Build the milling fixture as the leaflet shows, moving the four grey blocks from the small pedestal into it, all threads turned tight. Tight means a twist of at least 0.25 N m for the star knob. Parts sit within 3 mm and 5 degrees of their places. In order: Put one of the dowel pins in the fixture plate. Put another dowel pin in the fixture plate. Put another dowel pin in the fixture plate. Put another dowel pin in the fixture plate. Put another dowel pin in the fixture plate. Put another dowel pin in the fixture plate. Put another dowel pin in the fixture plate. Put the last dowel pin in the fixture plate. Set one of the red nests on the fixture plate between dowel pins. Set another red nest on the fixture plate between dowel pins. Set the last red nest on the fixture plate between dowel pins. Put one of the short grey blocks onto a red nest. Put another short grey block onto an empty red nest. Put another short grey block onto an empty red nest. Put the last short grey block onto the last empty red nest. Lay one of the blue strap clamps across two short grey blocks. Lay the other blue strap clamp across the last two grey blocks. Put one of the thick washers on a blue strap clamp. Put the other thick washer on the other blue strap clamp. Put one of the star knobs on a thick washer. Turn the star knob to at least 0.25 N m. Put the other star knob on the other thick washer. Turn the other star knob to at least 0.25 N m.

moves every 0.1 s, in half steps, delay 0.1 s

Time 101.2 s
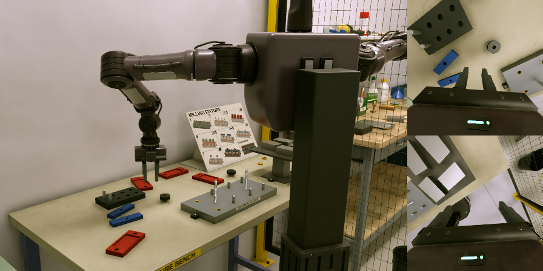C514 R631598685500600500595500531110e677510630 L446635609500600499597500526030e440526547

L395512503500480500500
L400514500500480502500
L411518500500482502500
L423520502500486502500
L441520501500488500500
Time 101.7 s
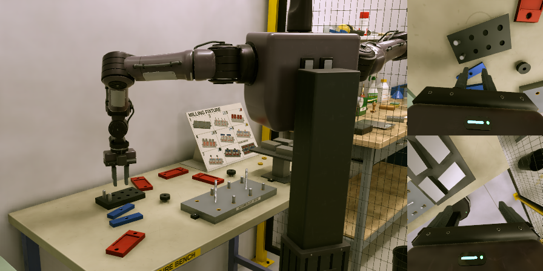C514 R631598685500600500595500531110e677510630 L421641610500600499591500542030e441528551

L460516501500490500500
L476510500
L486504499500498502500
L495500497
hold
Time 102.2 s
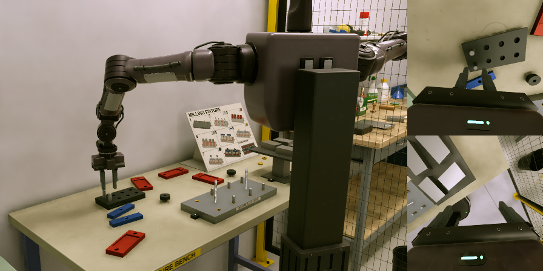C514 R631598685500600500595500531110e677510630 L415643610500600499589500545030e441530555

hold
hold
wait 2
L504498499
hold
hold
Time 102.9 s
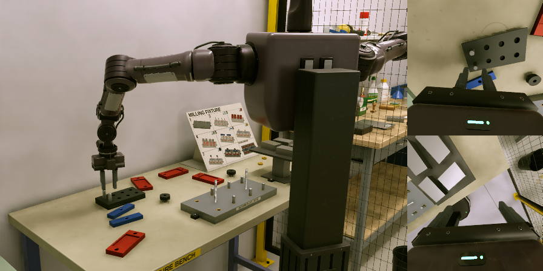C514 R631598685500600500595500531110e677510630 L416643610500600499589500545030e441530555

L504510499502498500500
L504524499
L504538499
L502544498
L502534500
